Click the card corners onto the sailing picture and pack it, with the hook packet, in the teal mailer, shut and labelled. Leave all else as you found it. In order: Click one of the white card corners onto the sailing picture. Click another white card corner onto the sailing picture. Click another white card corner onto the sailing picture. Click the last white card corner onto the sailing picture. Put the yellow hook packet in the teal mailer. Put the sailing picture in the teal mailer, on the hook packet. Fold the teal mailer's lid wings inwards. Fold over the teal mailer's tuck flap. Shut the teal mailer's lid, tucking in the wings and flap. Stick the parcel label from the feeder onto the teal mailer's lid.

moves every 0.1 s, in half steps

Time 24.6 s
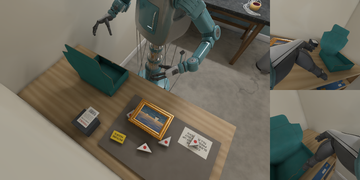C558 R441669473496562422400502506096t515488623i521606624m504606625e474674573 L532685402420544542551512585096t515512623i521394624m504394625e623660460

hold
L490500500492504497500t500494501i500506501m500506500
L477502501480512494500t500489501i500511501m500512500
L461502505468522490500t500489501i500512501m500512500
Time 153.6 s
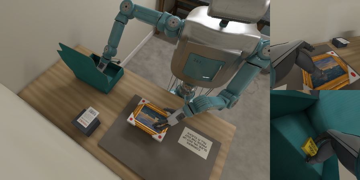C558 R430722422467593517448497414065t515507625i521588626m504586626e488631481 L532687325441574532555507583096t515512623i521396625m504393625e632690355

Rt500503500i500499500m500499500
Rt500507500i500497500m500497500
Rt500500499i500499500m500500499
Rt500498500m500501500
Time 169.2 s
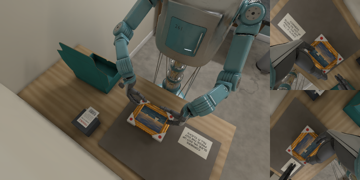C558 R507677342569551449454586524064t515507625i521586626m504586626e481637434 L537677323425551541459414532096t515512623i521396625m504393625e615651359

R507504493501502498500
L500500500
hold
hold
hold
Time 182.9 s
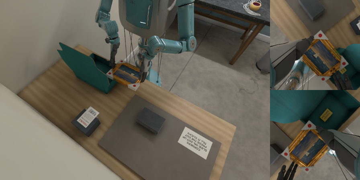C558 R477680414563555445444581517030t555604574i527643597m504653602e439656501 L494679404422555529459419542030t555396574i527356596m504346602e578661437

R450496520i498488511 L406500542
R448496520i498488511m501487512 L402498545
R445496521 L402498545i498512512
R445496521 L402498545m500516514
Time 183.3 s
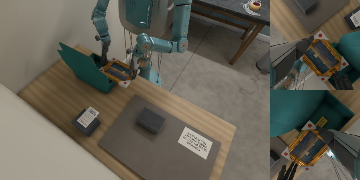C558 R461680419563555445444581517030t555604574i526644597m504654602e430657508 L479680409422555529459419542030t555396574i527356596m505346602e565663437

R445498521e461502544 L402498545
R445496521e462498542 L400496544e440496503
R446496519e466498542 L400496544e447484488
R446498519m501486513 L403496543i499513512e451478484
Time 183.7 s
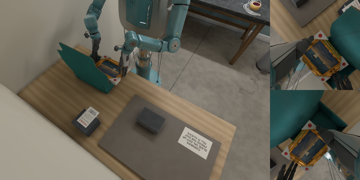C558 R445680426563555445444581517030t555604574i527644596m504654602e422656517 L463680415422555529459419542030t555396574i527356597m504347602e553661436

R446498519i499487513 L405498544e445482496
R443498520 L404496546e437488511
R450498517 L408496544
R465498512 L423494539
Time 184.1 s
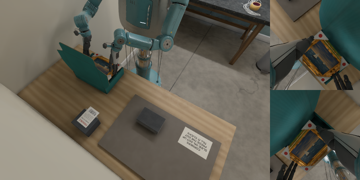C558 R430681431563555445444581517030t555604574i527644596m504654602e415654524 L447681421422555529459419542029t555396574i527357597m504347602e541657435

R485496504491496489500i498487512 L443494531m501515514
R505496496 L463494523
Li498512511
Ri498486512
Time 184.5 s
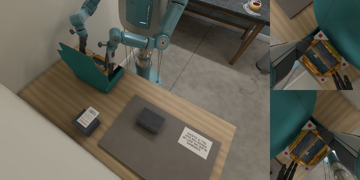C558 R425681433563554444444581517030t555604574i527644596m504654602e413653527 L442681422422555529459419542029t555396574i527357597m505347602e536656436

Lm500515514
Li498511511
Ri499486513m501486513 Lm500515514
Ri499487513
